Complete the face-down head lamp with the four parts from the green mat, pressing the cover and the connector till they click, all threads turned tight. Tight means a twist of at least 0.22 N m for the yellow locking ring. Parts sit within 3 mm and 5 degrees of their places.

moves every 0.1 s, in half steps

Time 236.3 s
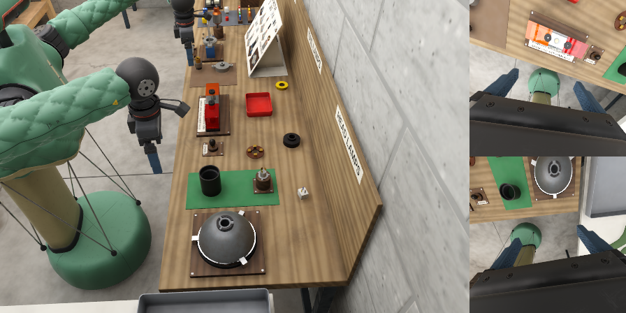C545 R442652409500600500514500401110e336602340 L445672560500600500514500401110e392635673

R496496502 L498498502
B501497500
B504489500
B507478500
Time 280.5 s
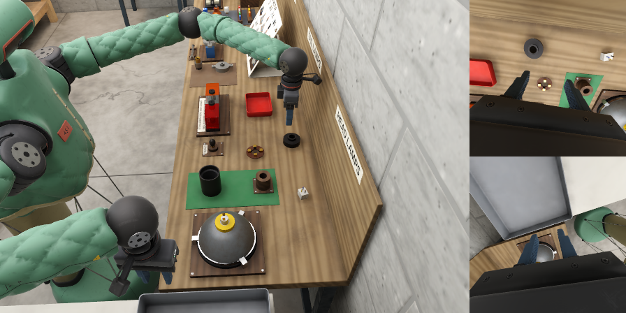C545 R448677340500600500400500507038e331613290 L536700500500600500491500400069e444651589

L536584570500490498500
L523594547
L511590523502496500500
L503572510
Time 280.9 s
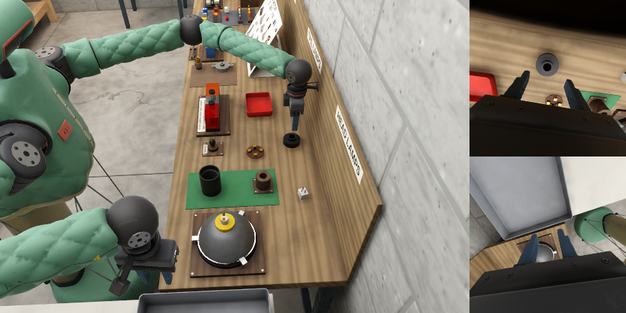C545 R448677340500600500400500507038e331613290 L541717511500600500496500400069e444661592

L498548502
L496530502
R496496502
hold
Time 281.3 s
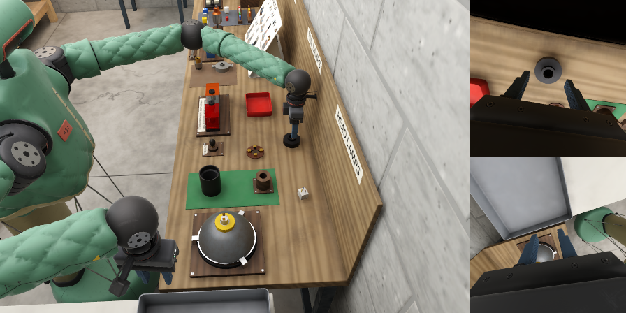C545 R448677340500600500400500507038e331613290 L542727511500600500497500400069e444664592

L498496500
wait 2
L498496502
L498502502500500500483
L496510500
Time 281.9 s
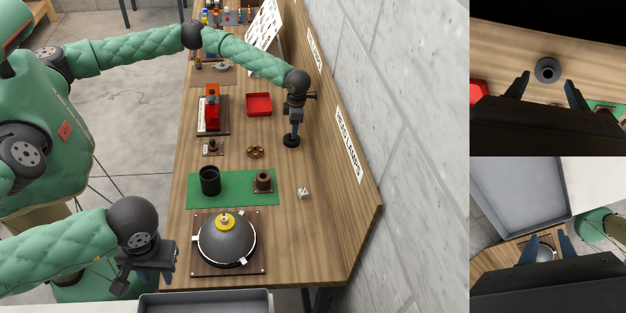C545 R448677340500600500400500507038e331613290 L542727511500600500497500400069e444665592

L494524498
L494536498
L496540500
L498528502
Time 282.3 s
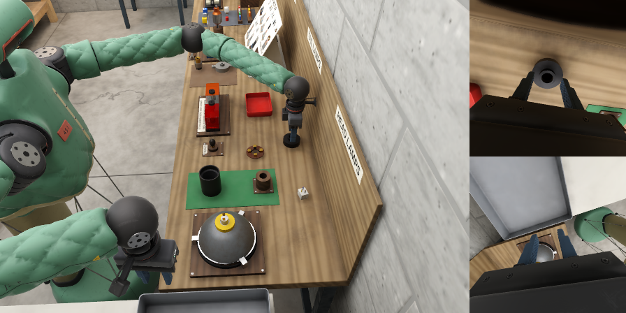C545 R448677340500600500400500507038e331613290 L541734511500600501497501400052e444668592

L498514502498500498500
hold
hold
L498496500
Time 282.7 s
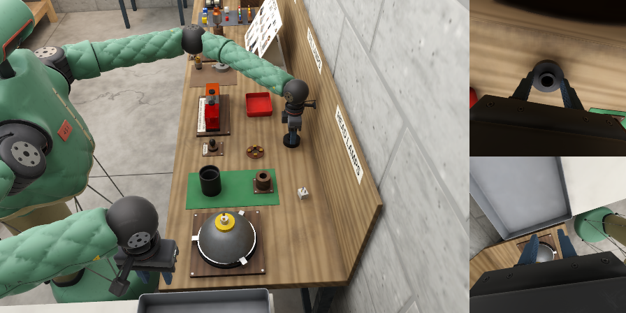C545 R448677340500600500400500507038e331613290 L541736511501600500497500400052e443669592

L498498500500500500471
hold
hold
hold
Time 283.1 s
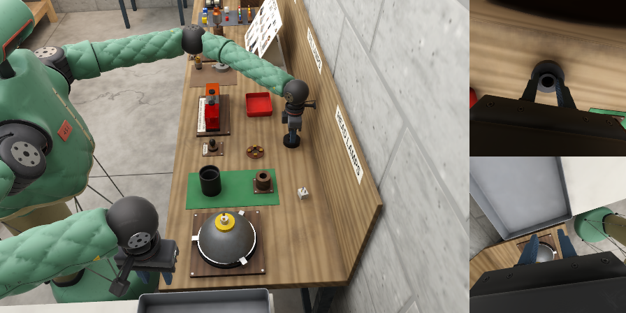C545 R448677340500600500400500507038e331613290 L541736511500600500497500400033e443669592

hold
hold
L498496502
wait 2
L498482502
L498466502
L498434502
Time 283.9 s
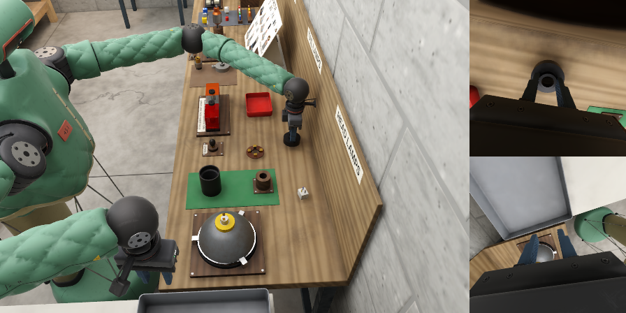C545 R448677340500600500400500507038e331613290 L541733511500600500497500400032e443668592

L496408500
L494382496
L489374489
L480370471
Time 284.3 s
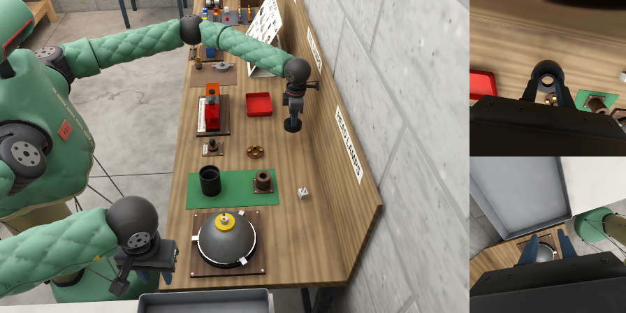C545 R448677340500600500400500507038e331613290 L540712510501600500497500400032e443658593

L469382450e510440465
L456410424
L445438405
L436466389
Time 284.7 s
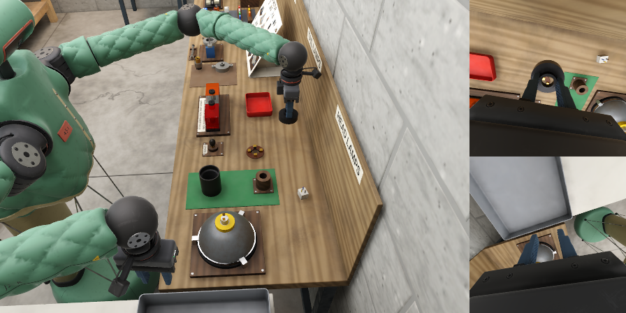C545 R447677340500600500400500507038e331614290 L532693495501600500497500400032e445647587

L434484386
L431496384
L431498384
L432498386
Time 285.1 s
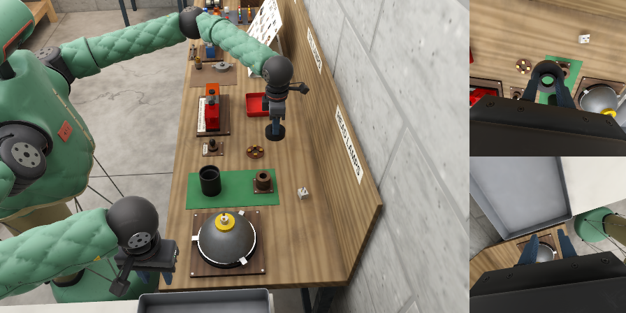C545 R448677340500600500400500507038e331614290 L521691474501600500497500400032e448645576

L434498386
L431496384
L432496386
L434496388
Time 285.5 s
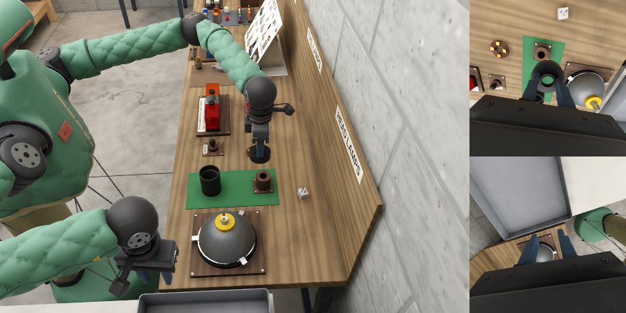C545 R448677340500600500400500507038e331614290 L505691446501600500497500400032e452644562

L431496384
L431496384e512496397
L431496384e508494395
L434496388
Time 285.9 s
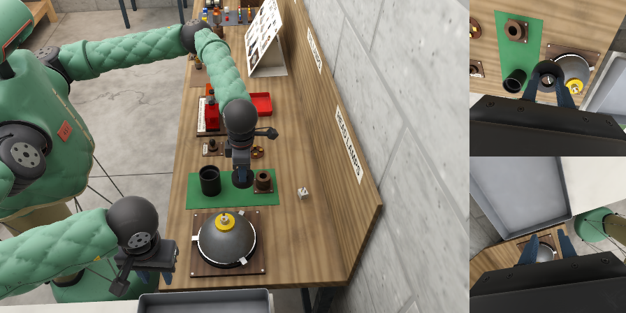C545 R448677340500600500400500507038e331613290 L493691425500600500497500400032e454642543

L438500395
L447502411
L460506434
L472510458
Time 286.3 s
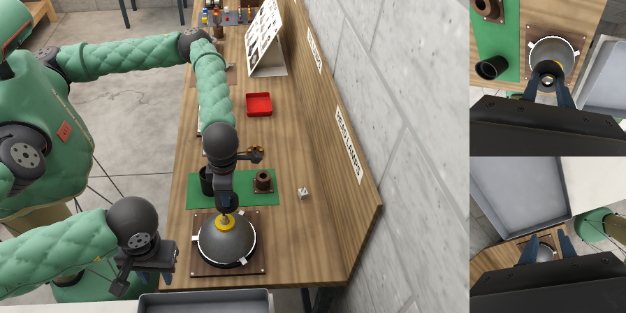C545 R448677340500600500400500507038e331613290 L481692403500600500497500400032e454642527

L483512477
hold
hold
hold
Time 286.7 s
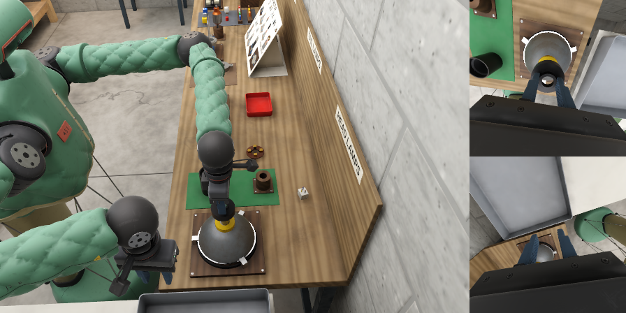C545 R448677340500600500400500507038e331613290 L479694400500600500497500400032e454643525

hold
L498504500
L498512500
L498524502
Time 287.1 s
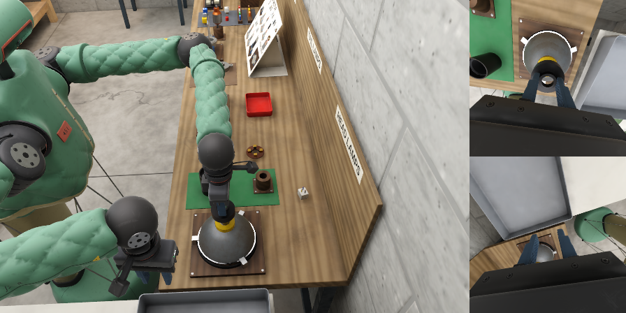C545 R448677340500600500400500507038e331613290 L479696399500600500497500400032e454644524

L498532502
L498540502
L496542502
L496536502
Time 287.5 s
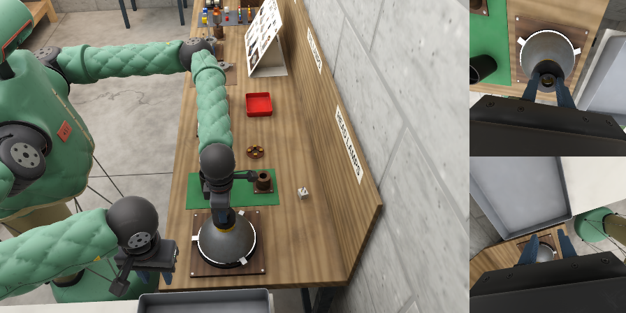C545 R448677340500600500400500507038e331613290 L479705400500600500497500400032e455649524

L498530502
L498524502
L496518502
L496514500
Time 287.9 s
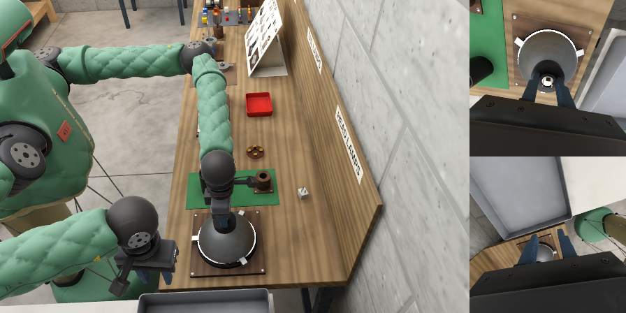C545 R448677340500600500400500507038e331613290 L479710400501600500497500400032e455652525

L496512500
L496516500
L496518502
L496518502500500502500
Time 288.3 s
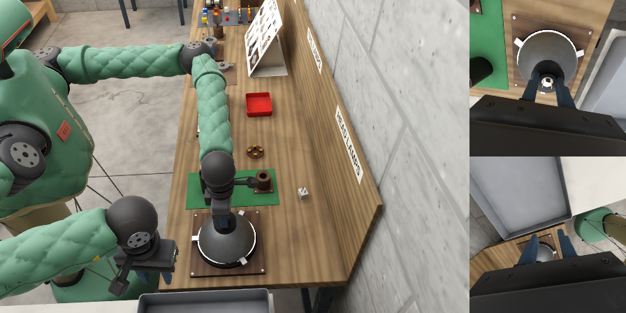C545 R447677340500600500400500507038e331613290 L480711400501600500497500400032e455652524

hold
hold
L496506502
L496496502
L496494502
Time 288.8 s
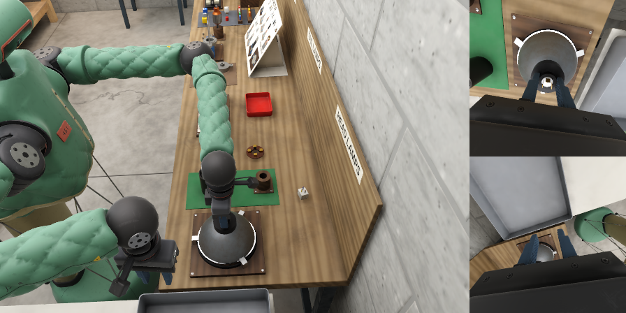C545 R448677340500600500400500507038e332614290 L480711400500600500497500400032e455652524

hold
hold
hold
L496492502500500500518
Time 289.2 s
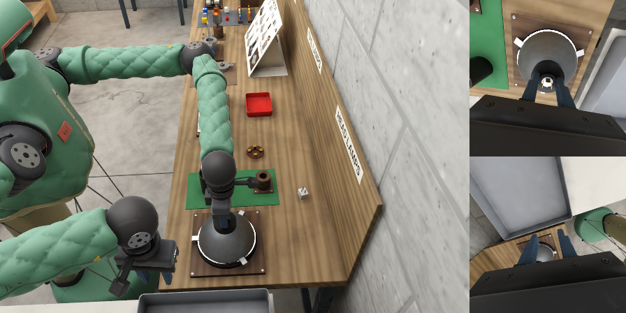C545 R448677340500600500400500507038e331613290 L480711400500600500497500400032e455652525

hold
hold
hold
hold
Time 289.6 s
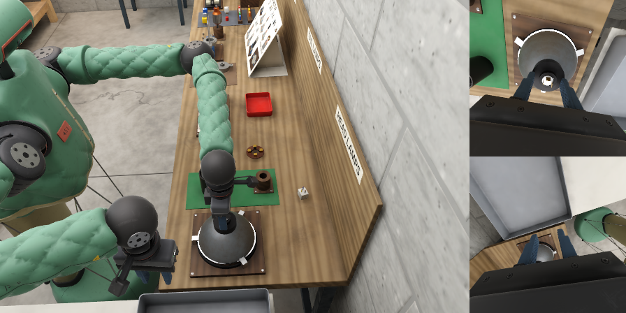C545 R447677340500600500400500507038e331613290 L479710400500600500497500400050e455652525

hold
hold
hold
L496486500500500500514
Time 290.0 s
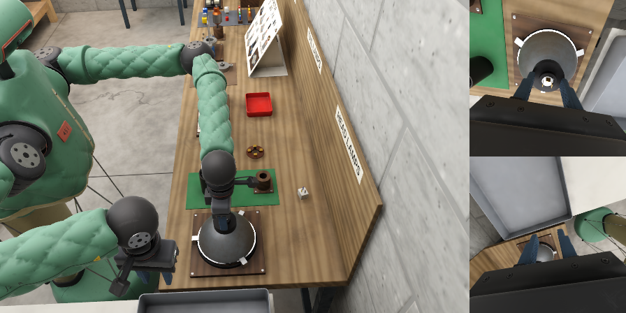C545 R448677340500600500400500507038e331613290 L479710400500600500497500400050e455652525

L498470502
L500448504
L509438512
L536440528500498500500
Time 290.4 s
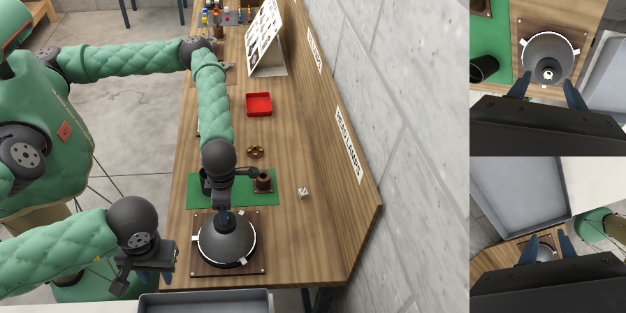C545 R448677340500600500400500507038e331613290 L481700401500600500497500400064e455647525

L565454546500494500500
L590474563500490500500
L600488573500488500500
L602496574500486500500
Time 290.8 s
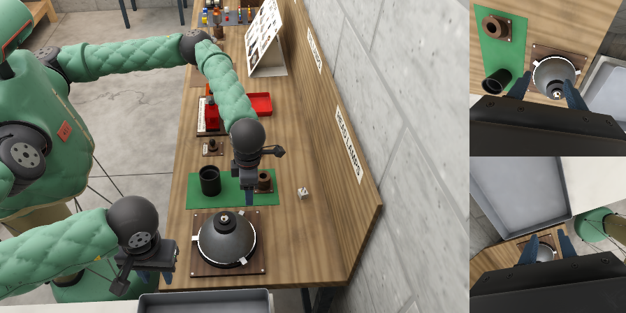C545 R448677340500600500400500507038e331613290 L500696414500600500504500400064e455645532

L604498576500484500500
L602500574500484498500
L602502574500484498500
L600510573500484498500
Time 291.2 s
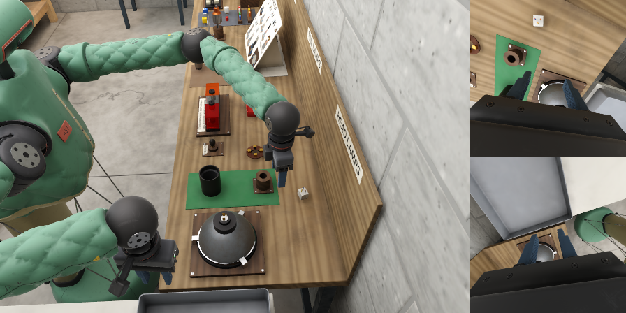C545 R448677340500600500400500507038e331613290 L519696427500600500514500401064e455647537

L598522571502484498500
L592544565502484498500
L577566556500486500500
L554588541500490500500
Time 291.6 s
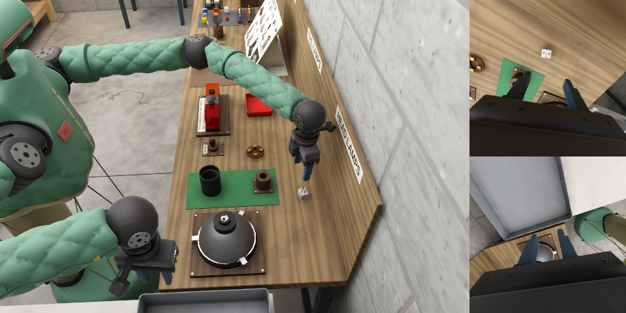C545 R448677340500600500400500507038e331613290 L540708442499600500526500403064e456652537

L536598528500492498500
L515590513
L502572506500498498500
L496546502
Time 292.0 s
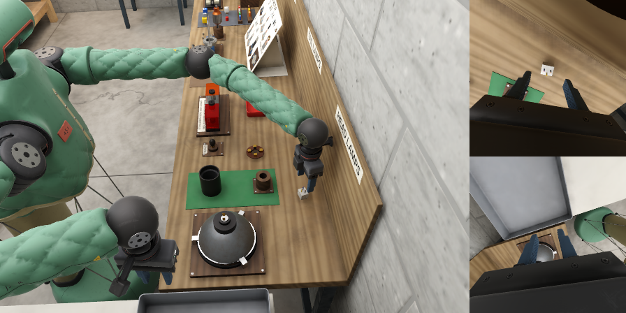C545 R448677340500600500400500507038e331613290 L544725444500600500529500404064e456662536

L496526500
hold
L498502500
hold
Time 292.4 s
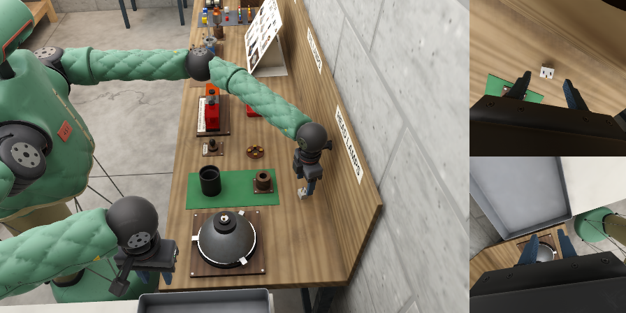C545 R448677340500600500400500507038e331613290 L544728444500600500529500404064e456664536

hold
L496502504500498500484
L496512504
L496528504500498500500
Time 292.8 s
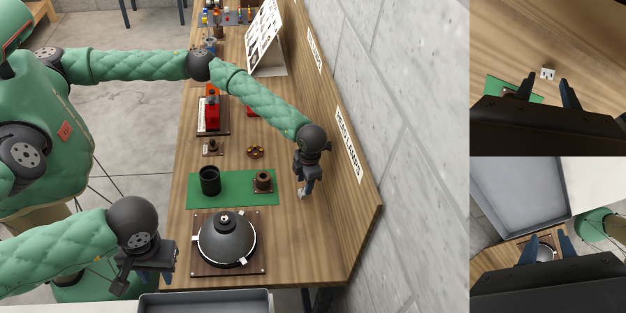C545 R448677340500600500400500507038e331613290 L544730444500600500530500404048e456665536

L496538502
L496542502
L498536500
L498526502
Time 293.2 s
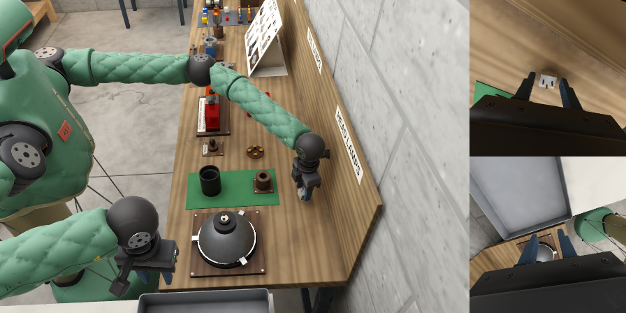C545 R448677340500600500400500507038e331613290 L544739444500600500530500405048e456670536

L496514502
L496504502
hold
L498496502500498500469
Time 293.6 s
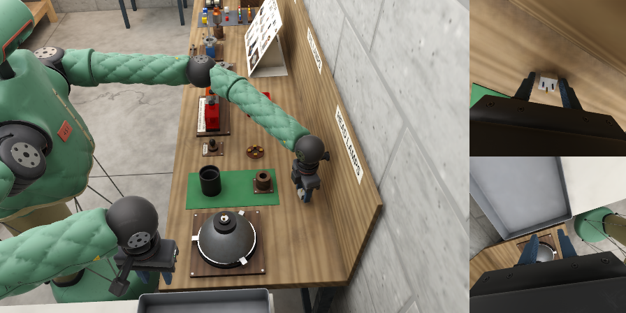C545 R448677340500600500400500507038e331613290 L544741444500600500530500405048e456671536

hold
hold
hold
hold
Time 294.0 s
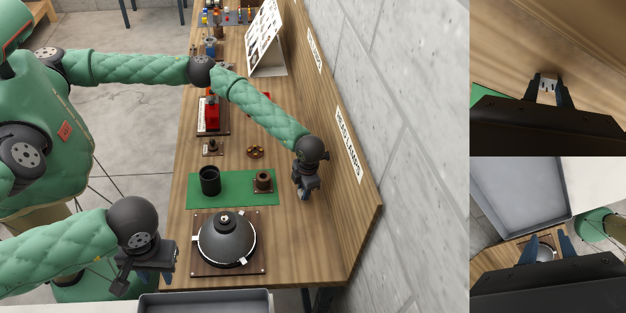C545 R448677340500600500400500507038e331613290 L544741444500600500531500405029e456671536

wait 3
L498484500
L498468500
L496440502
L496414502
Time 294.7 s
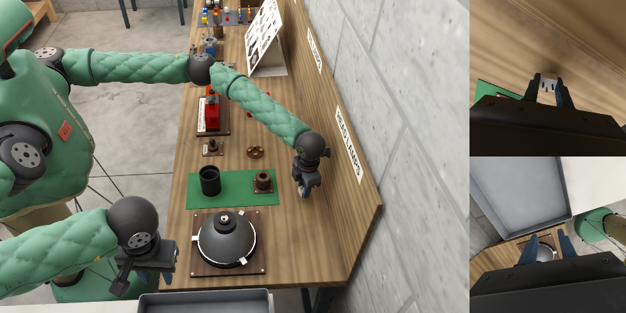C545 R448677340500600500400500507038e331613290 L544737444500600500531500405029e456668536

L494388500500496500500
L490376497500488500500
L483378491500466500500
L477398485500444500500
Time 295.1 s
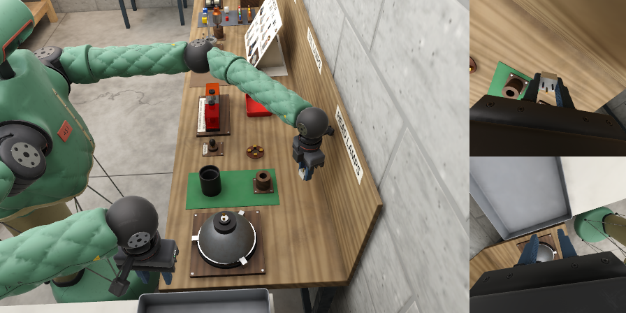C545 R448677340500600500400500507038e331613290 L543714444500600500537500407029e456655537

L471416482500428500500
L465432480500424500500
L457444474498422500500
L452456471498422500500
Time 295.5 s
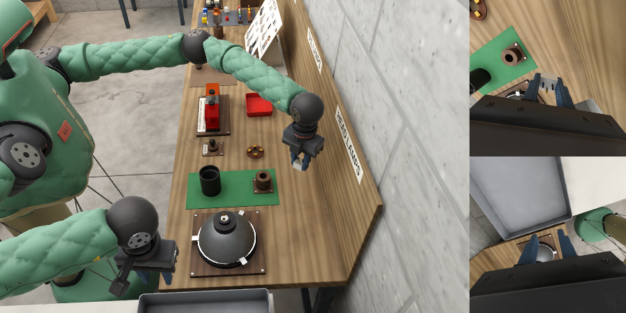C545 R448677340500600500400500507038e331613290 L535697438500600500581500442029e455647537

L446464467500420500500e497476480
L442476463500420500500
L440484461500420500500
L438492461500420500500
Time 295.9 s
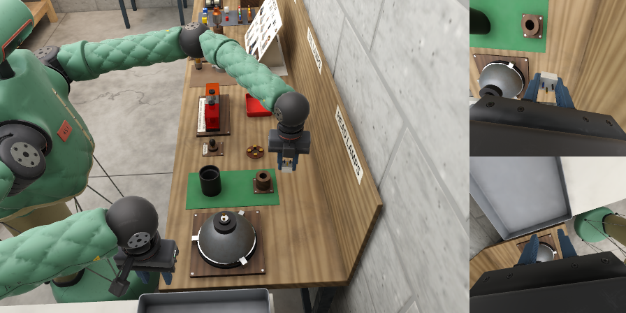C545 R447677340500600500400500507038e331613290 L524692431500600500600500496029e454641537

L438496461500420500500
L438498461498420500500
L438496461498420500500
L440496461500420500500
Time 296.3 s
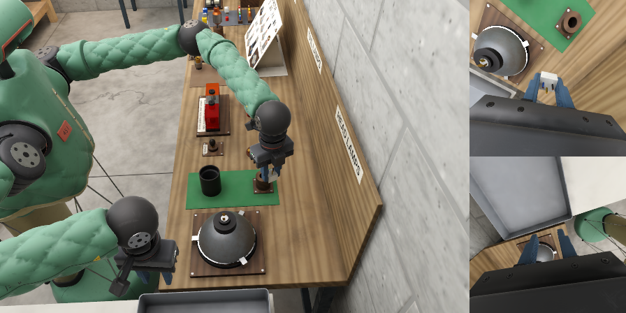C545 R448677340500600500400500507038e331613290 L512692422500600500586500551029e454639536

L440496461500422500500
L438498461500422500500
L438496461498420500500
L438496459498420500500
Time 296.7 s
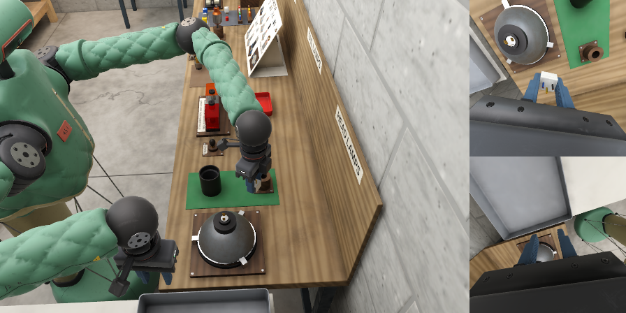C545 R448677340500600500400500507038e331613290 L500692414501600500546500589029e453635532

L429496456500424502500e494482458
L423498452500434502500
L427500454500454500500
L438502459500476500500
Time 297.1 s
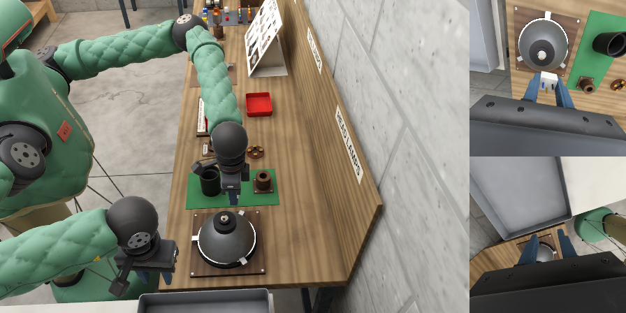C545 R447677340500600500400500507038e331613290 L485692404500600500501500600029e451630526

L459506474500490500500
L475506487
L488504497
hold
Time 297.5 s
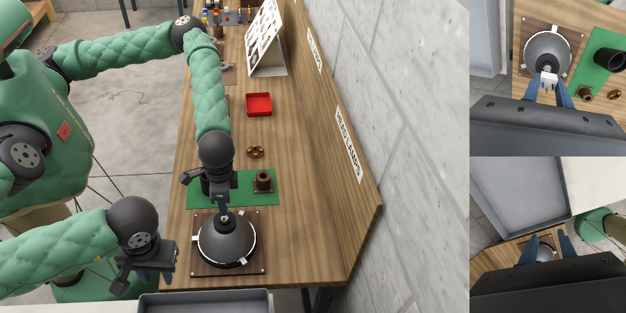C545 R448677340500600500400500507038e331613290 L479694400500600500497500600029e451630524

hold
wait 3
L498496502
hold
hold
